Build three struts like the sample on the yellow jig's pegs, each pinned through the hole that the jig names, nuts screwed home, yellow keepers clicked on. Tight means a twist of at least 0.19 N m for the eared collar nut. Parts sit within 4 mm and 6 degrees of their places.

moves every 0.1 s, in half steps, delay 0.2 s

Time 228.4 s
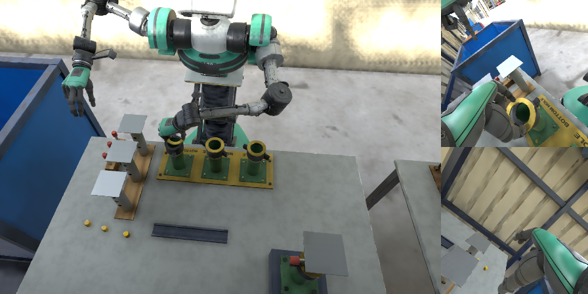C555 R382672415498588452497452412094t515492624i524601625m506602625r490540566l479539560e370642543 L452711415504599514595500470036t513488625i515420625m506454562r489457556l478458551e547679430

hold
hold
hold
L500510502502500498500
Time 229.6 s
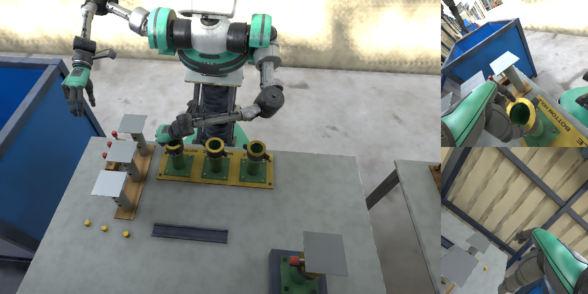C555 R382672415498588452497452412094t515492624i524601625m506602625r490540566l479539560e370642543 L450720416506598519595500468036t513488625i515420625m506454562r489457556l478458551e544683431

hold
Lt501482498i502517498
Lt499500500i500499500
Lt500501500i500499501
Lt500502500i500498501
Lt500503501i500497501
Lt500504500i500496500
Lt500512500i499487500m500501504r500502503l501502503
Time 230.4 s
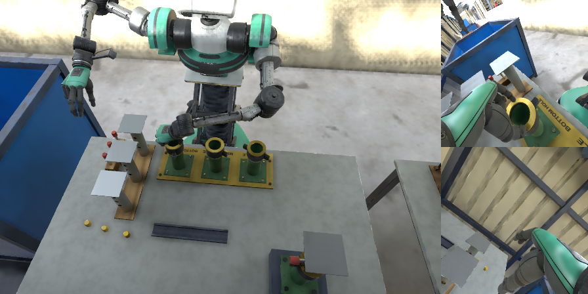C555 R382672415498588452497452412094t515492624i524601625m506602625r490540566l479539560e370642543 L450719416506598518595500468038t514490625i515419626m506454562r489457556l478458551e544683431

Lt501515499i500482499m500501506r500501503l500501503
Lt501517499i500483498r501502507l501503504
Lt501507499i500494499m500500506r500500504l501501505
Lt501500500m500500505l500500503
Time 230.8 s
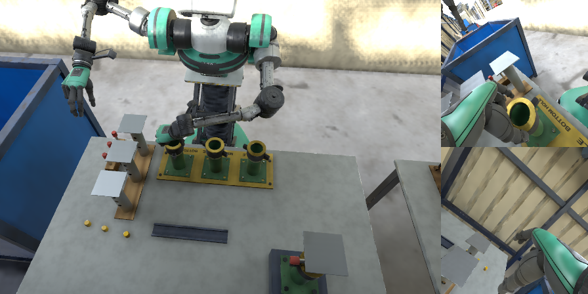C555 R382672415498588452497452412094t515492624i524601625m506602625r490540566l479539560e370642543 L450720416506598519595500468061t514504625i515402626m506456568r490458559l478459554e544683431

Lt500497500i500502500m500501505r500500502l500500503
Lr500500502
Ll501500502
Lr500500502
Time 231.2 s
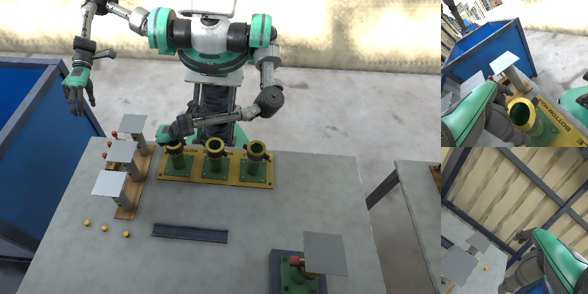C555 R382672415498588452497452412094t515492624i524601625m506602625r490540566l479539560e370642543 L450720416506598518595500468061t515505624i515402625m506457574r490459564l478461558e544683431

R500500502t500502500i500497500m500497500 L500496500l501500501
R497508507504496501500t500508500i500492500m500492500 L500482500500498500500r500501501
R493522511507490503500t500511500i500488500m500488500 L502460498498496500500r500501501l500501501
R489540520513482506500t500511500i500489500m500488500 L508432497495484505500e527468494
R486556528517476508500t500511500i500489500m500488500 L517412494491472507500e550460495
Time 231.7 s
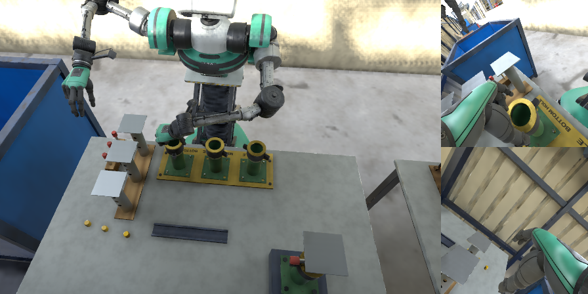C555 R381674416498589454500454411080t515499625i524593626m506594625r490540566l479539560e370642544 L450716416506598518595500470061t515505624i515402625m506457574r490459566l479461559e545681431

R485568535520472509500t500512500i500489500m500488500 L533402491489464510500e566458499
R487578536520470509500t500511500i500489500m500488500 L547402489489464510500
R487582538520468511500t500510500i500495500m500495500 L563408487489462510500
R489584538522466511500t500502500i500495500m500495500 L575418485489462510500
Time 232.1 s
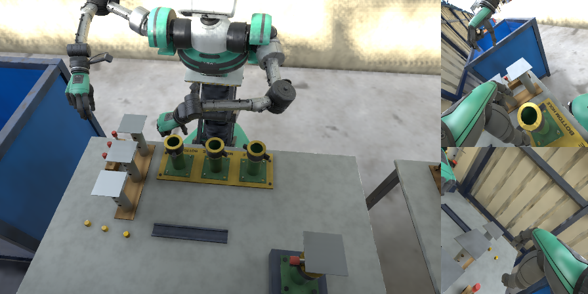C555 R379687423500594465519466408052t515513625i524579626m506579625r490540566l479539560e370645545 L456698414497599511600504491061t515505624i515402625m506457574r490460566l478461560e557673431

R491586538522466511500t500502500 L585428484491462507500
R493586539520466511500t500502499 L591436483491462507500
R495588539518466512500t501515497i499492498m500493498r500500498l500501498 L596444480489462508500e595478545
R497588539518466514500t500502500i500498500m500499500r501500500l500501500 L602452481489464510500e597480555
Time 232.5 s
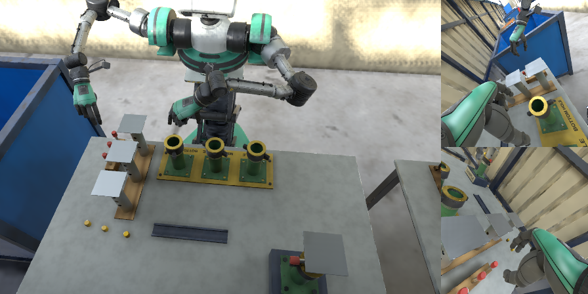C555 R377705431500598479542481411043t515517625i524575626m506575625r490540566l479539560e368650544 L471683410489599502598511517061t515505624i515402625m506457574r490460566l478461560e575668436

R503586538518466512500i500501500m500501500r500500501 L606460481489464510500
R505580536516468512500r500500501l500500501 L608466481491462509500
R504562526511476508500 L608472481491462507500
R503540518509484507500 L608478481491462507500
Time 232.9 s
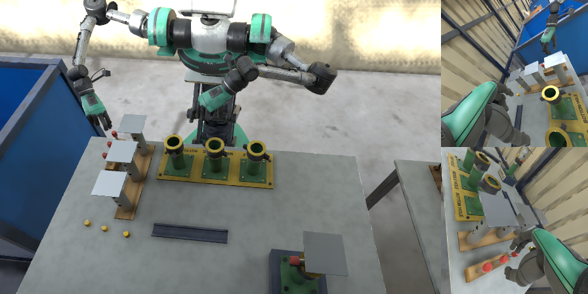C555 R377722439495599490562495422038t515520624i524574625m506574625r490540566l479540560e366653541 L492674406483598490589520541061t515505624i515402625m506457574r490460566l478461560e594666448

R501520510505492503500 L610482480489462508500
L612486480489462510500
L612490480489462510500
L610494480491462507500
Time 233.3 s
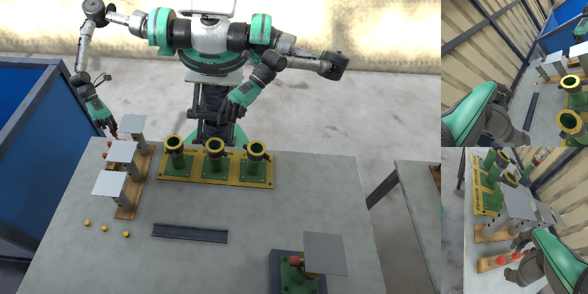C555 R377728441493600493568500427040t515519625i524574625m506574625r490540566l478539560e365653539 L514670401481596478573529561061t515505624i515402625m506457574r490460566l478461560e608664466

L610498480491462507500
L610500480491462507500
L610504480489462510500
L610506480489462510500e510484587
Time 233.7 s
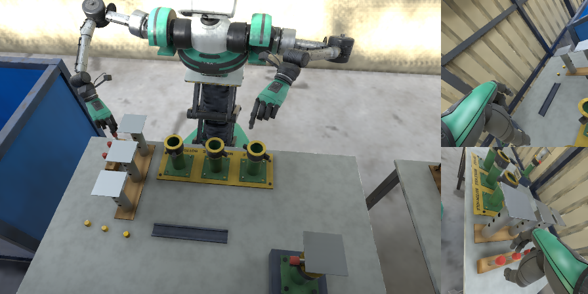C555 R377728441493600493568500427040t515519625i524574625m506574625r490540566l478539560e365653539 L537669396482593467553538576061t515505624i515402625m506457574r490460566l478461560e616661487

L608510481491462507500
L600510482491466507500
L577512487493472505500
L551508491495480505500
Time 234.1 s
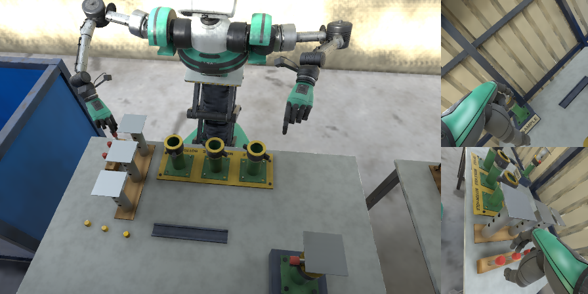C555 R377728441493600493568500427040t515519625i524574625m506574625r490540566l478539560e365653539 L559671392486589457529546584061t515505624i515402625m506457574r490460566l478461560e617658503

L525502494
hold
hold
hold
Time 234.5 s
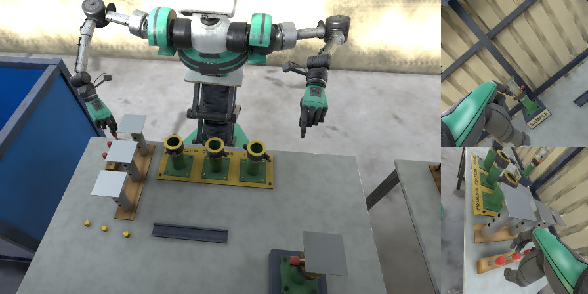C555 R377728441493600493568500427040t515519625i524574625m506574625r490540566l478539560e365653539 L566672390488588453521548585061t515505624i515402625m506457574r490460566l478461560e617657507

R500514500
R502530500
R502544502
R500546502 L500500500
R500542500
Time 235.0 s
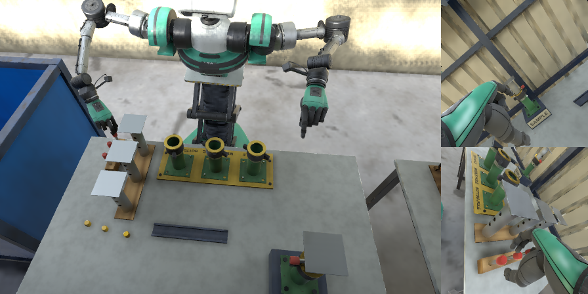C555 R377732441493600493568500427040t515519625i524574625m506574625r490540566l478539560e365654538 L566672390488588453521548585061t515505624i515402625m506457574r490460566l478461560e617657507

R500532500
R500518500
hold
hold
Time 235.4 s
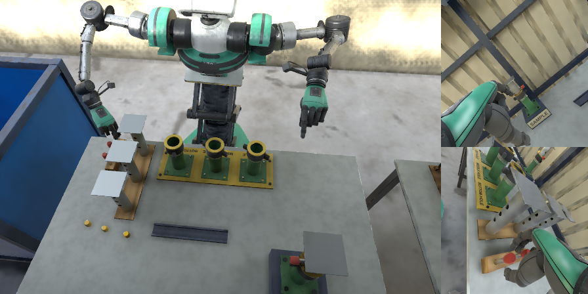C555 R377740441493600493568500427040t515519625i524574625m506574625r490540566l478539560e364656535 L566672390488588453521548585061t515505624i515402625m506457574r490460566l478461560e617657507

Rt500504500i500497500m500498500
Rt500506500i500495500m500495500
Rt500506500i500495500
Rt500505500i500495500m500495500
Rt500505500i500495500m500495500
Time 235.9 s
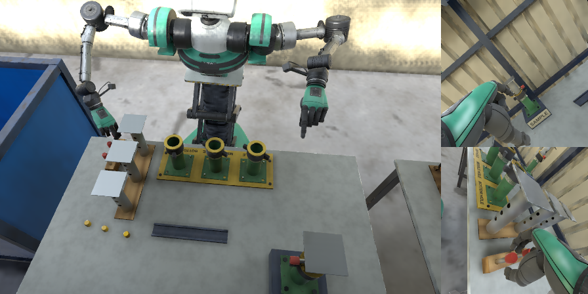C555 R377740441493600493568500427033t515523625i524571625m506571625r490540566l478539560e364656535 L566672390488588453521548585061t515505624i515402625m506457574r490460566l478461560e617657507

Rt500504500i500495500
Rt500505500i500495500m500495500
Rt500504500i500495500m500495500
Rt500504500i500495500m500495500
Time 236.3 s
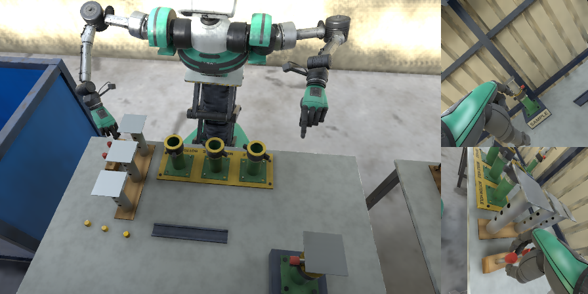C555 R377740441493600493568500427022t515529625i524565625m506566625r490540566l478539560e364656535 L566672390488588453521548585061t515505624i515402625m506457574r490460566l478461560e617657507

Rt500500499i500499500m500495500
Rm500495500
Rt500502499i499498499m500500499
Rt501509499i499495499m500499499r500500499l501500499
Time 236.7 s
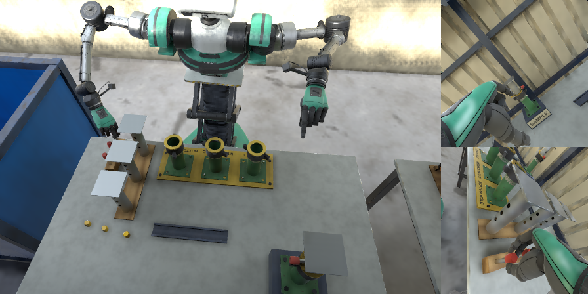C555 R377740441493600493568500427017t515530625i524563626m506560625r490540566l478539560e364656535 L566672390488588453521548585061t515505624i515402625m506457574r490460566l478461560e617657507

Rt501514497i499493498m500498498r500500497l501500497
Rm500496498
Rt501511497r500500497
Ri499492498r500500497l501500498
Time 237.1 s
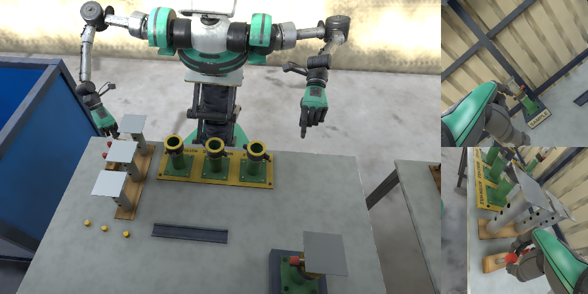C555 R377740441493600493568500427015t515532624i524562626m506560625r490540564l479540558e364656535 L566672390488588453521548585061t515505624i515402625m506457574r490460566l478461560e617657507

Rl501500498
Rt502511497r500500497l500500498
Rt502512497m500495499r500500497l500500498
Rl500500498 Lm500500501
Rr500501497l500501498 Lt500502500i503498500m499499512
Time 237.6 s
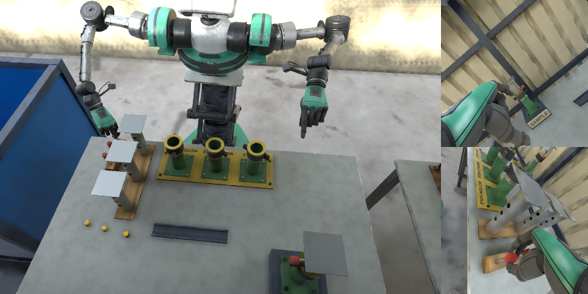C555 R377740441493600493568500427014t515532624i525562626m507560625r490540560l479540554e364656535 L566672390488588453521548585061t515505624i515402625m506457574r490460566l478461560e617657507

Lt500505500i506495500m498489533
Lt500506499i507493499m499460547
Rm499496498r500501499l500501498 Lt500505499i506495499m501441538
Lm502454519
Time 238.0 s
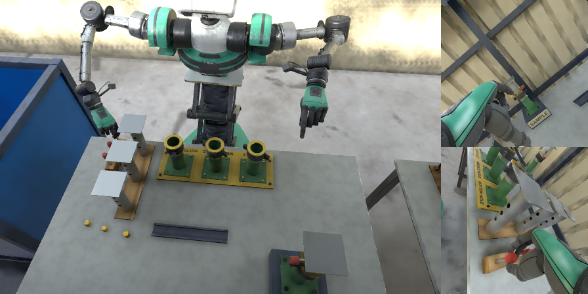C555 R377740441493600493568500427014t515532625i525562626m507560625r490540557l479541552e364656535 L566672390488588453521548585073t515509624i520396625m505447607r490460566l478461560e617657507

Lm502474502
Rr499502499 Lm500489500
Lm500493500
R500490500 L494502501500500502500t500495501i500505500m500508500
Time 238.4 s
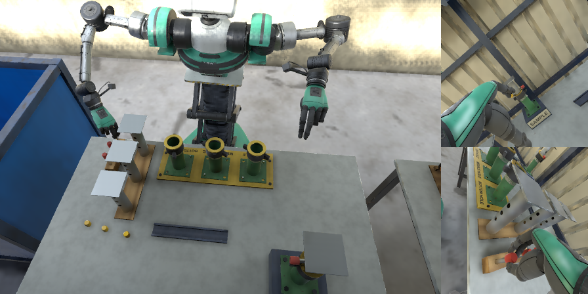C555 R377740441493600493568500427014t515532625i525562626m506560625r490542556l478541551e364656535 L566672390488588453521548585096t515512623i523397625m507398625r490460566l478461560e617657507

R500472500 L482504499503502508500t500490501i500510500
R500450500t502513496i498491497m500496498 L464510499505504518500t500486501i501510500m500511500
R500430500t502514496 L445518498508508527500t500494500
R500418500i498490497m500495498 L429524496511510533500t500495500i500500499m500504500
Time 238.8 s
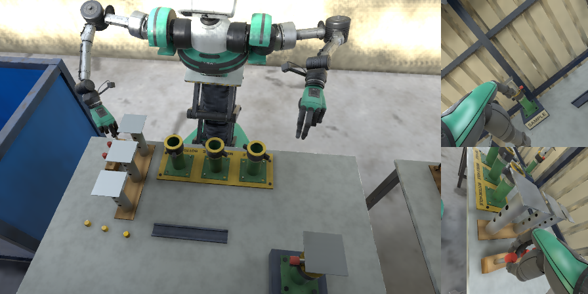C555 R377735441493600493568500427014t515532625i525562626m506559625r490543556l478541551e365655537 L562673390483588455519548586081t515502624i523407626m506405625r490460566l478461560e617657505

R501410496 L417526496511510537500t500496500i499500500m500502500
R509404491 L410530495512510539500t501484500i499506500m500507499r500500498l501499498
R516396484 L408532495514510538500t500496500i500501500m500502500r500501500l501500500
R523388479 L406534495513510536500t500502500i501501500m500500501r500500501
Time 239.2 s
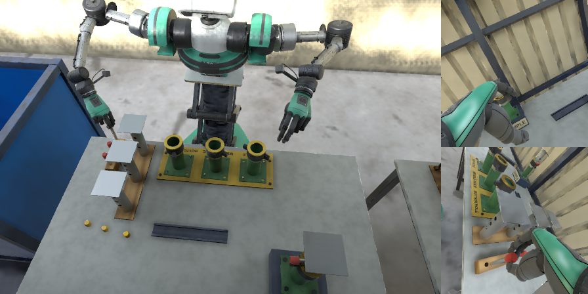C555 R378718441493600493568500427014t515532625i524562626m506559625r490543556l478541551e366652541 L545678390459584464514545588070t515495624i523409626m506410625r490460566l479461559e617659498

R527388474 L404534495513508536500m500498501r500500501l500500501
R530390471 L400536494516506538500m500499500
R534392469 L396538495516506538500
R538394468498502500500 L394540493515506536500
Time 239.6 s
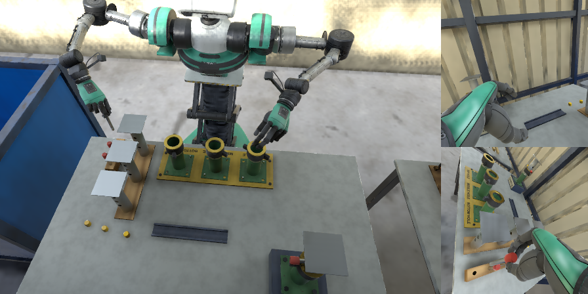C555 R383695436493600493568500427014t515532625i525561626m506559625r490543556l478541551e365653538 L525685389437573475508539592071t515496624i524410626m506410626r490460566l479461560e616663486

R538396468492508499500 L392542493515504536500
R538402470485514496500 L392542495517502534500
R539410474477520493500 L393542497517500534500e453566428
R541416478471524492500 L394542495514498530500
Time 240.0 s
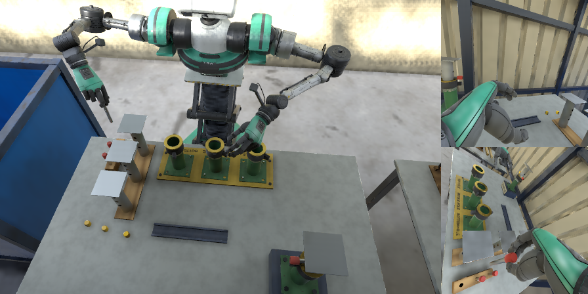C555 R391675429494599489564495424014t515532625i524561626m506559625r490543556l478541551e363657528 L502693388420558485503529596071t515496624i524410626m506410625r490460566l479461560e610673470

R543418478468524490500 L398542494514498528500
R547418475468524490500 L412536494512498525500
R551420473467524493500 L435526495509496519500
R555422472465524493500 L461516497506496511500
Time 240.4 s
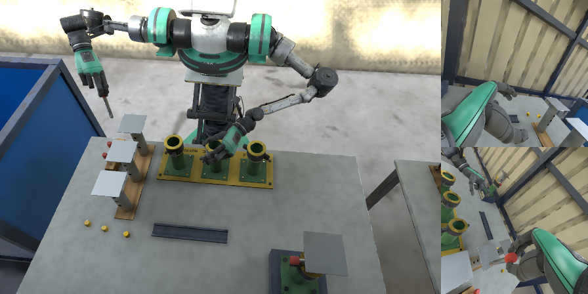C555 R399658424496595470550476417014t515532625i525561626m506559625r490543556l478541551e362658526 L481701388410542490498519598071t515496624i524410626m506410625r490460566l479461560e598689459

R559422471465522493500 L484506498
R563424471465520495500e497518424
R568428468465520495500
R574432467463518495500
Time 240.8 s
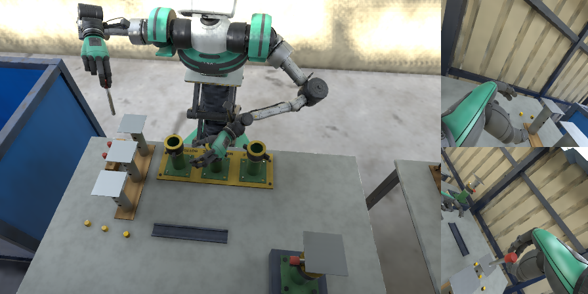C555 R410642417493586449535454418014t515532625i525561626m506559625r490543556l478541551e362662514 L476702388408538490496516599071t515496624i524410626m506410625r490460566l479461560e593695457

R580438466463518495500
R588444467463516495500
R596454466461516495500
R600466468461514495500e550496396
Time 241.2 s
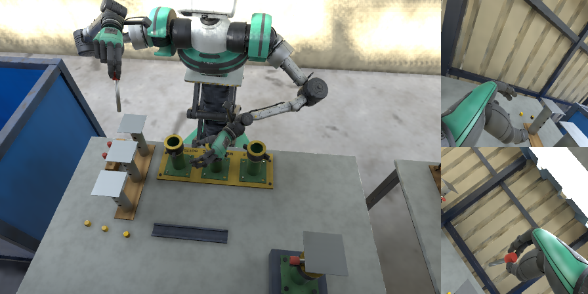C555 R426629409488571431524434428014t515532625i525561626m506559625r490543556l478541551e366663492 L476703387408538489495516599071t515496624i524410626m506410625r490460566l479461560e593695457

R607482469459512494500e561496402
R609500470459512494500
R611518474459510494500
R608536479461508493500 L500500502
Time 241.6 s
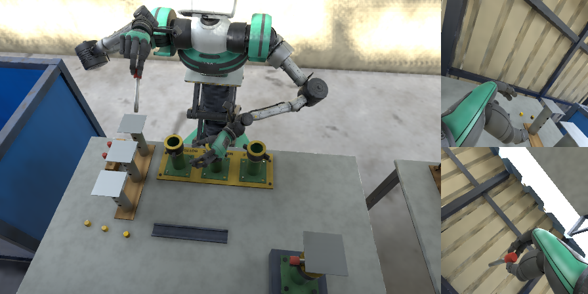C555 R447625402484551416515417447014t515532625i525561626m506559625r490543556l478541551e378663471 L476702387408538489495517599071t515496624i524410626m506410625r490460566l479461560e593695457

R602552481461506493500i497490496m500496498e576538437
R595566486458506492500e572544449
R590576491458504492500e569550460
R582584494460502490500e566556468
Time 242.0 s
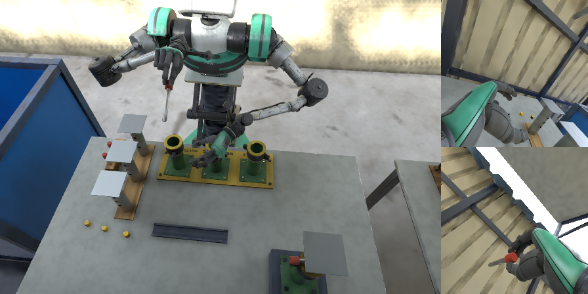C555 R468634397481528406508405470014t515532625i524562626m506559625r490543556l478541551e393670457 L476703388408538489495516599071t515496624i524410626m506410625r490460566l479461560e593695457

R572588498462500489500e563556477
R557580500468498490500e553548486
R539560503479498495500e537534493
R521536503490500497500
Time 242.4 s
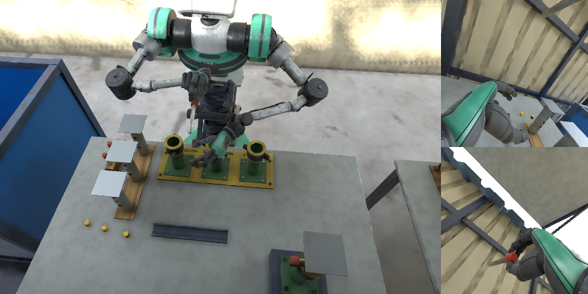C555 R483650396481504402501400495014t515532625i523562626m506559625r490543556l478541551e406681452 L476703387408538489495516599071t515496624i524410626m506410625r490460566l479461560e593695457

R508516501
hold
R498498500
hold
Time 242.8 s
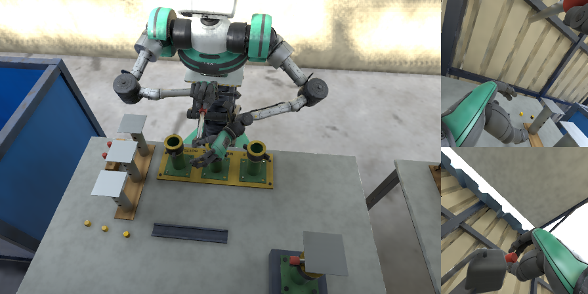C555 R486655396482500402500400500014t515532625i523562626m506559625r490543556l478541551e409684452 L476702388408538489495516599071t515496624i524410626m506410625r490460566l479461560e593695457

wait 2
B497499500
B489494501
R498496502498500500500 B477488503
B465482505
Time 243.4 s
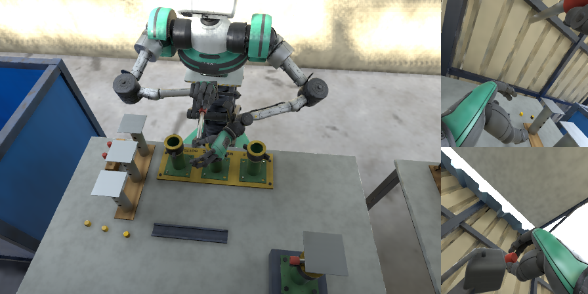C555 R486655397482501402500400499014t515532625i523562626m506559625r490543556l478541551e408684453 L476703388408538490495516599071t515496624i524410626m506410625r490460566l479461560e593695459

Rt501515496 B455477506
B448473506
B444471507
R500500502 B442471507
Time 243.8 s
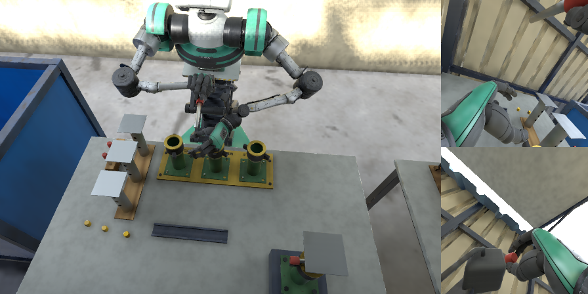C555 R482655413483500401501400500014t514532625i523562626m506559625r490543556l478541551e403684470 L472703404408538488494516598071t515496624i524410626m506410625r490460566l479461560e588695478

B444471507
B448473506
B456477506
B465482504
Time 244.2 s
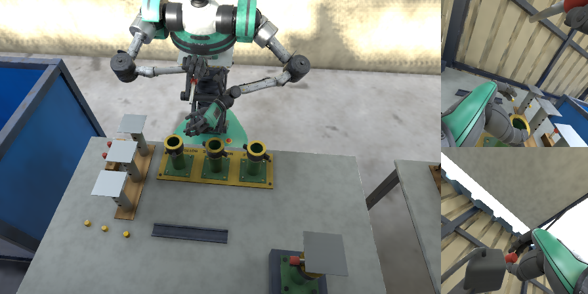C555 R475655437485499401501400500014t514532625i523561626m506559625r490543556l478541551e396684492 L466702428408538486492517598071t515496624i524410626m506410625r490460566l479461560e580695504

B477488503
hold
hold
hold
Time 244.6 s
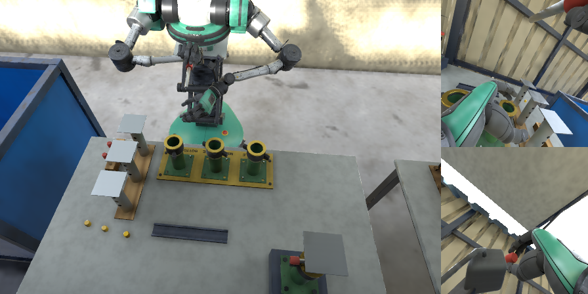C555 R471655451486499401500400501014t514532625i523561626m506559625r490543556l478541551e392684502 L462702441409538485491517598071t515496624i524410626m506410625r490460566l479461560e576695516

hold
hold
hold
hold
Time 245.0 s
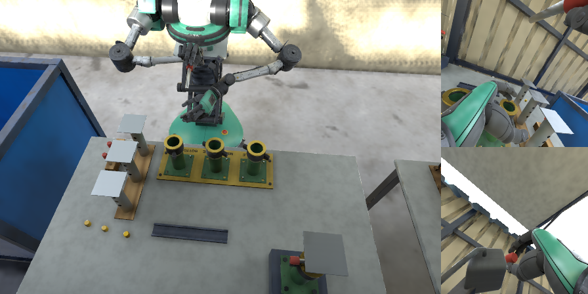C555 R472655450486500401501400500014t514532625i523561626m506559625r490543556l478541551e393684502 L462703440409538485491516598071t515496624i524410626m506410625r490460566l479461560e577695516

hold
L486506499502502504500
L466510503503502508500
L438520504505502514500
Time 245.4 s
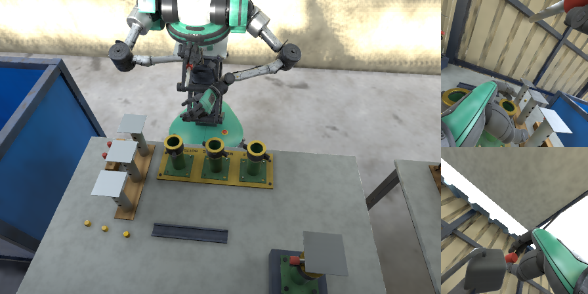C555 R472655450486500401501400500014t514532625i523561626m506559625r490543556l478541551e393684502 L462703440409538485491516598071t515496624i524410626m506410625r490460566l479461560e576696515

L418530502508502517500
L403538499510498519500
L401544498510494519500e398582502
L405546495510488521500e387584517
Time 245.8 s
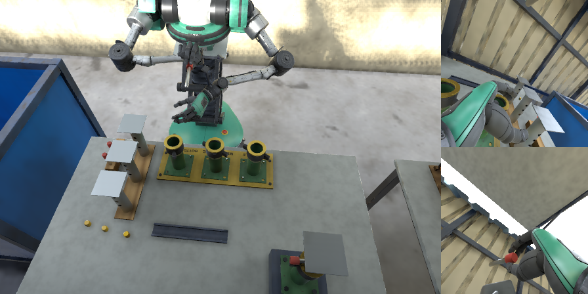C555 R472655450486500401501400500014t514532625i523561626m506559625r490543556l478541551e393684502 L449707441405529489492511599071t515496624i524410626m506410625r490460566l479461560e563708513

L413548492510484519500
L437540492508484515500
L463528494505488512500
L485514495503492506500
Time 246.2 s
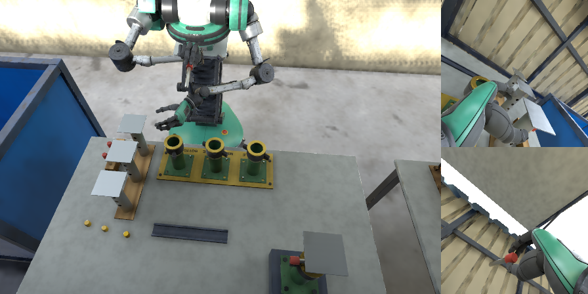C555 R472655450486500401501400500014t514532625i523561626m506559625r490543556l478541551e393684502 L430716440403517483483502599071t515496624i524410626m506410625r490460566l479461560e541723517

hold
L500500498
hold
hold
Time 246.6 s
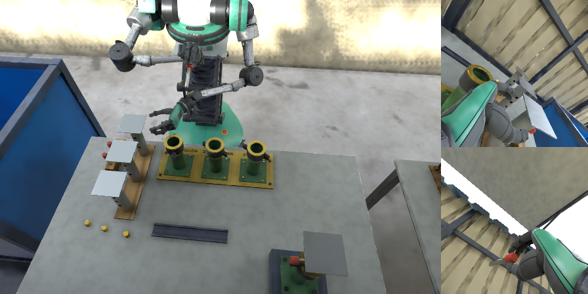C555 R472655450486500401501400500014t514532625i523561626m506559625r490543556l478541551e393684502 L427718438403514479479500598071t515496624i524410626m506410625r490460566l479461560e537726520

Rt503515496i499490497
L500498502
L492500501
L476504498
L453510493
